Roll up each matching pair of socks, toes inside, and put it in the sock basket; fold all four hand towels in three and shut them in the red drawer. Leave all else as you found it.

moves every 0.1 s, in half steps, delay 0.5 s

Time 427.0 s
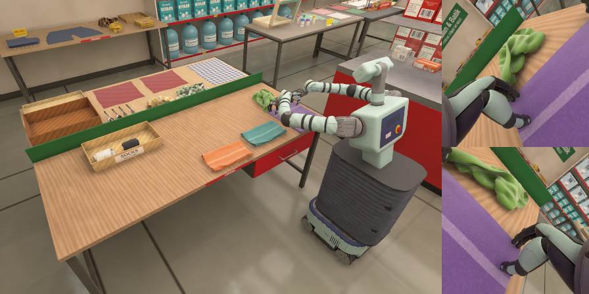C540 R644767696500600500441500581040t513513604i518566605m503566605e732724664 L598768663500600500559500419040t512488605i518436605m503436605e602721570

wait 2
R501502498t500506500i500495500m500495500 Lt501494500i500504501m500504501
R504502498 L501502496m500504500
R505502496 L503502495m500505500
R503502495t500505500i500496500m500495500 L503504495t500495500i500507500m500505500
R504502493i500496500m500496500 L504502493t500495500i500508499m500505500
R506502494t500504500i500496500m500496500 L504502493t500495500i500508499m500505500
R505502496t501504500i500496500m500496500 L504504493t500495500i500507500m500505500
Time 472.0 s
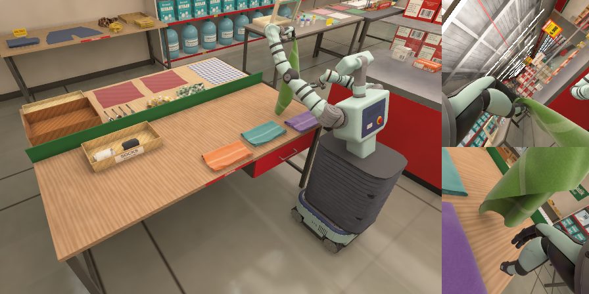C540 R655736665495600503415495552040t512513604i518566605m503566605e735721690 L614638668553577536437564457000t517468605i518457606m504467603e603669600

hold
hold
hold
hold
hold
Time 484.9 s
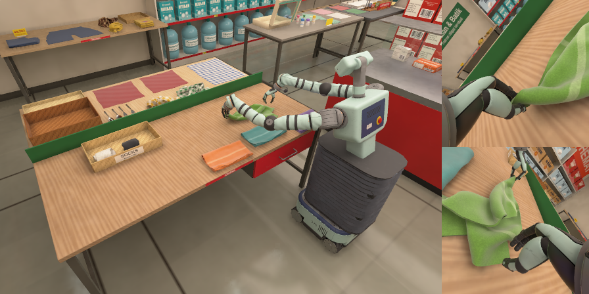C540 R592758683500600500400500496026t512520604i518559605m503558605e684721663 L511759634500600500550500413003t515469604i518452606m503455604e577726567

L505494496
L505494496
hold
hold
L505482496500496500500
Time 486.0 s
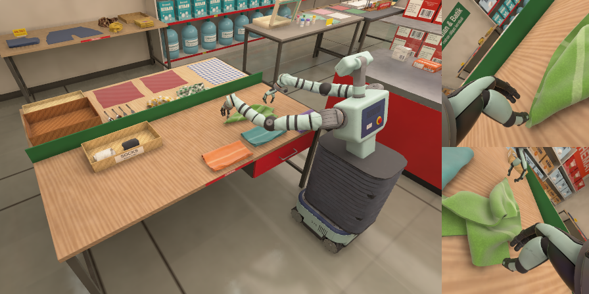C540 R592758683500600500400500496026t512520604i518559605m503558605e684721663 L511757633500600500551500414031t513482604i517439605m503439605e576726566

L540474491498486496500
L549478495498486496500
L557480498495488497500e503512495
L567484502495488497500
L576486506496488495500
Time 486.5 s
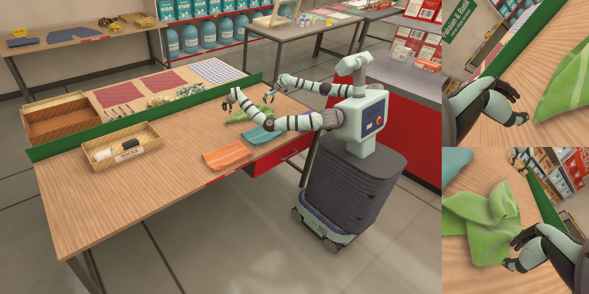C540 R592758683500600500400500496026t512520604i518559605m503558605e684721663 L514745630500600500560500420031t513482604i517439605m503439605e575724561

L584486508496486495500
L590488510496486495500
L591492511496488495500
L584492511498490496500
L568494510498492496500
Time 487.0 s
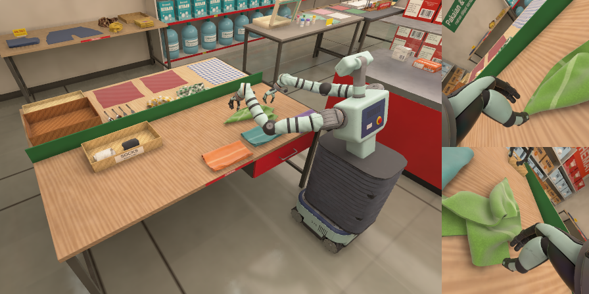C540 R592758683500600500400500496026t512520604i518559605m503558605e684721663 L528740630503600497570496429031t513482604i517439605m503439605e575727556

L552496506498494496500
L529496503
hold
L504496501
hold
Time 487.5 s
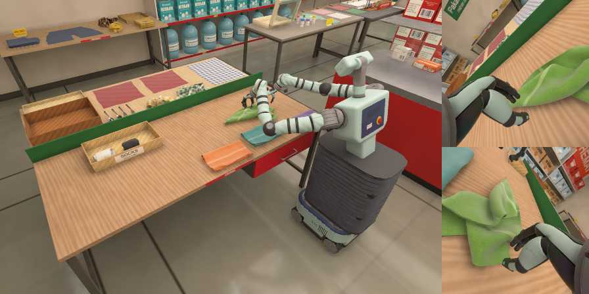C540 R592758683500600500400500496026t512520604i518559605m503558605e684721663 L551738633506600495578492438031t513482604i517439605m503439605e575727555

hold
hold
hold
L502496501
hold
hold
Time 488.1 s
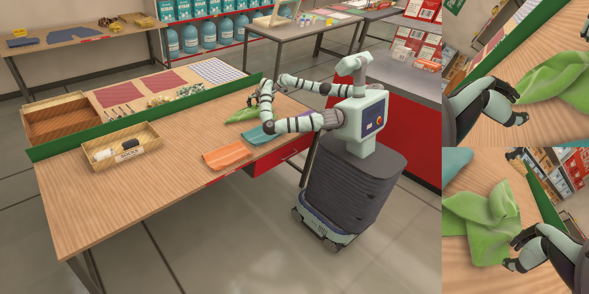C540 R592758683500600500400500496026t512520604i518559605m503558605e684721663 L557738634508600494580490440031t513482604i517439605m503439605e575725556

hold
R504500498502500501500t500502500i500498500m500499500
R501506498504498501500t501506499i500495499m500497499
R501512498508498503500t500502500i500498500m500499500
R500514500509498504500
R500516500511498502500i500502500
R498516499509500501500t500498500i500501500
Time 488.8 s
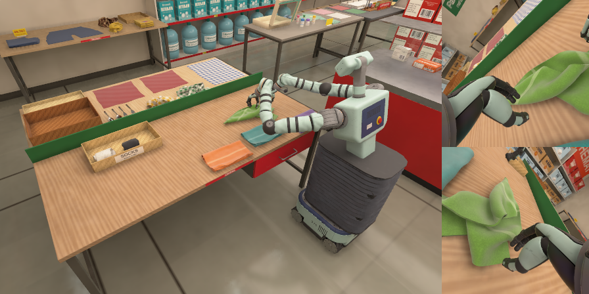C540 R592758683500600500400500496026t512520604i518559605m503558605e684721663 L557738634508599494580490440031t513482604i517439605m503439605e575725556

R500512500506500502500t500499500
R503506499506498502500
R504502498
hold
hold
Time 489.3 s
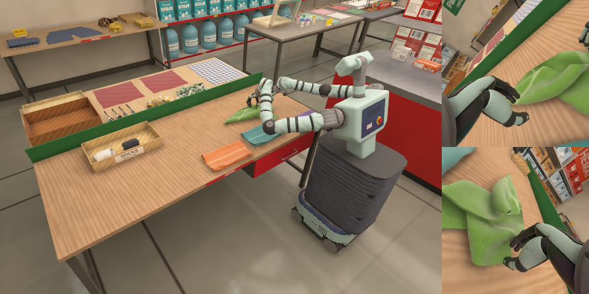C540 R590763683498600508400499495022t513523604i518557605m503557605e684723662 L557738634508599494580490440031t513482604i517439605m503439605e575725556

hold
R504502498
R504508498
R506510499
R504508501
R506506499
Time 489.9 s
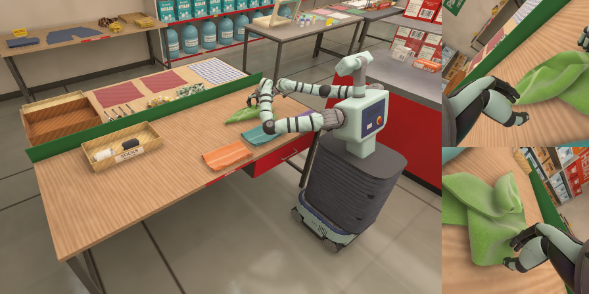C540 R589765683497599511400498494023t513522604i518557605m503557605e684724661 L557738634508599494580490440031t513482604i517439605m503439605e575725556

hold
R506502499
Rt501499501
hold
hold
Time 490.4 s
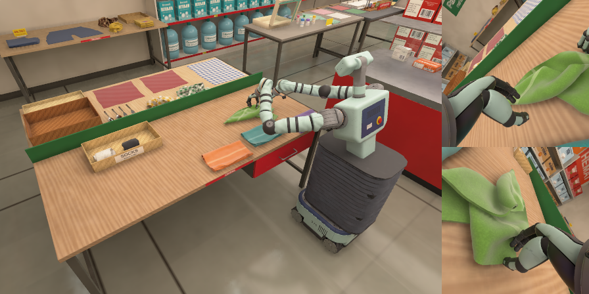C540 R589767684497599511400498494023t513522604i518557605m503557605e683724660 L557738634508600494580490440031t513482604i517439605m503439605e575725556

Rt500505500i500496500m500495500
R506500499
Rt500506500i500495500m500495500
Rt501506500i500495500m500494500
Rt501505500i500495500m500495500
R507500500t501506500i500495500m500494500
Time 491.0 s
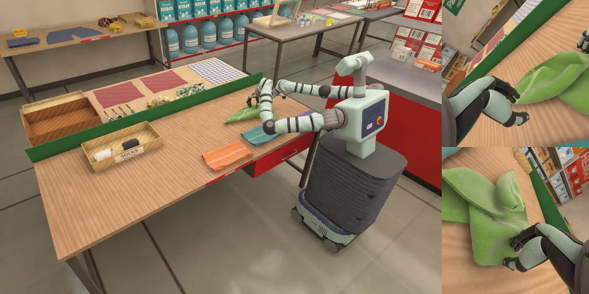C540 R589767684497599511400498494023t512522605i518557605m503557605e683724660 L557738634508600494580490440031t513482604i517439605m503439605e575725556

Rt501506500i500495500m500494500
Rt500506500i500494500m500494500
R506500499t500506500i500494500m500494500
Rt500508499i500494499m500493499
Rt500507499i500493498
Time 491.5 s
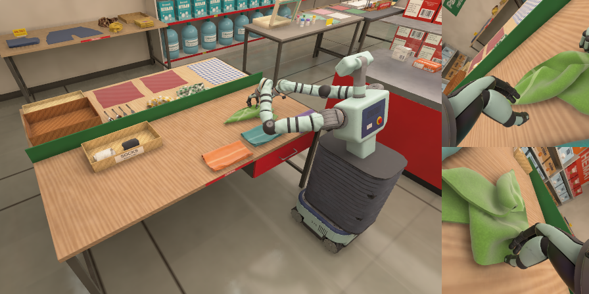C540 R589767684497599511400498494010t512527605i517551605m503549606e683724660 L557738634508600494580490440031t513482604i517439605m503439605e575725556

Rt501512496i500493497m500495497 L503496499
Rt502524490i499486494m501491495
Rt504535483i497479490m502488493
R507500497t505536480i496478488m502488492
Rt505527484i496484491m502490494
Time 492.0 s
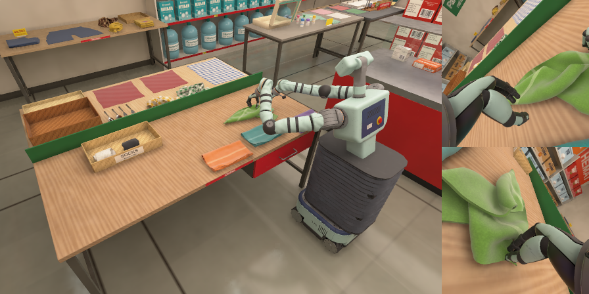C540 R589767684497599511400498494001t512531606i518545606m503544607e683724660 L557738634508600494580490440031t513482604i517439605m503439605e575725556

Rt505521488i497485491
Rm501495498
Ri498485491
hold
hold
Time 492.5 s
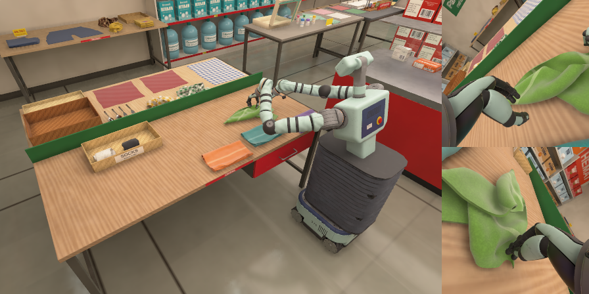C540 R589767683497599511400498494000t511547601i518536603m503537603e683724660 L557738634508600494580490440031t513482604i517439605m503439605e575725556

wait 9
R507492500499502502500
R512484501497504501500
R515476503496506499500
R518470502496508499500
R524472504496512499500
R529478507493518500500
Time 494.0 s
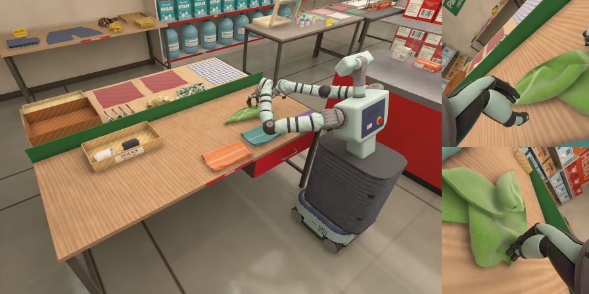C540 R589767683497599511400498494000t511549600i517536603m504534602e683724660 L557738634508600494580490440031t513482604i517439605m503439605e575725556

R534482511493520500500
R535486512493520500500t502489504i501504501m499508503
R537490513493520500500t501489505i501505501
R535492512494518498500i501504500
R531492511496512499500i501502499
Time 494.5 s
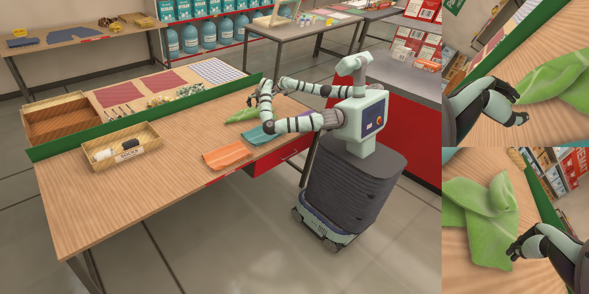C540 R593762685498600507400498503000t511549600i517536603m504533602e687725664 L557738634508600494580490440031t513482604i517439605m503439605e575725556

R523496508496508499500t499489504i501503501m499508504
R515496503498506499500i501502501m499507503
Ri501502502m499507503
R503498499t498489503i502502501
hold
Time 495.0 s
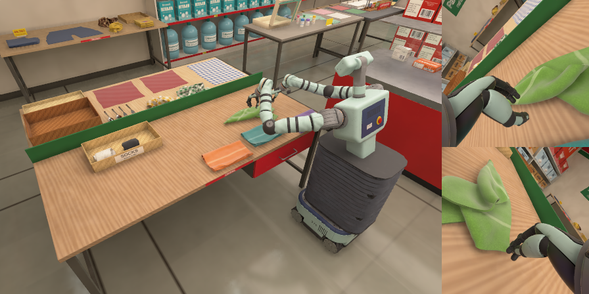C540 R602759688500600501402499521000t511548602i518540603m504535601e695730670 L557738634508599494580490440031t513482604i517439605m503439605e575725556

Rt497489503i501502501
Ri501502501
Rt497493502i501500501m499505503
hold
hold
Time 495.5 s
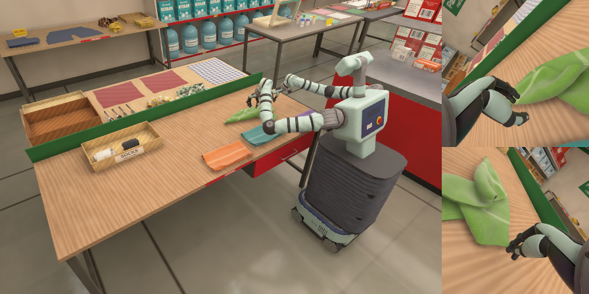C540 R604759689500600500403500524000t512548602i520540604m504536601e698731672 L557738634508599494580490440031t513482604i517439605m503439605e575725556

Rt496492502
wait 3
Rt496493502i501500500
hold
hold
Rt496492503i500502501m499506503
Ri500502501
hold
Rt496492503
Rt496491503
hold
hold
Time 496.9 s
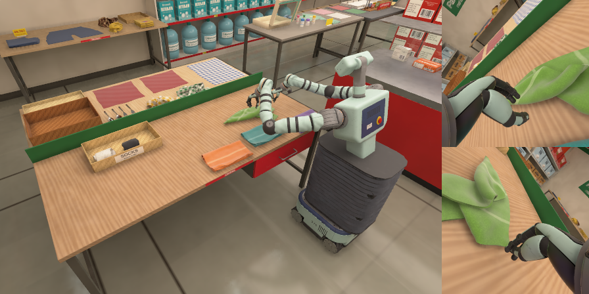C540 R604759689500600500403500524000t512546601i522540605m504536601e698731672 L557738634508599494580490440031t513482604i517439605m503439605e575725556

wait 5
B501501500
B507508500
B516519500
Rt495491503i501501499 B521526501
B520524501
Ri501501499 B512514500
Rt495491503
Ri501502500m499507504
Ri501502500
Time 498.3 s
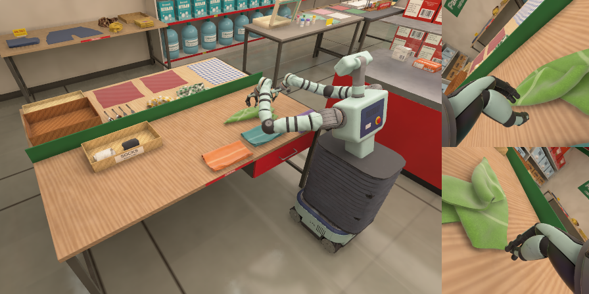C540 R600758690499600500403499524000t512546601i522541605m504536601e692731672 L554737634507600494580491440031t513482604i517439605m503439605e569725556

Rt495491503i501502499
hold
hold
Rt495494502i500501499m499506503
Rt495491502i500501500
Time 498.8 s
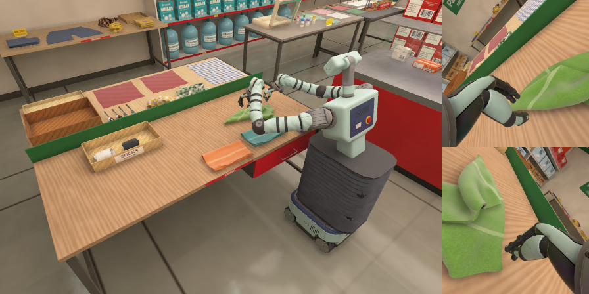C540 R591758690500600500403499524000t512545602i522540605m504536601e684731673 L544737635507600494580490440031t513482604i517439605m503439605e561725557

hold
Rt495491502
hold
R504496498500498500500t495489503m499509504
R505496496500494500500t495480504i500510502m498517505
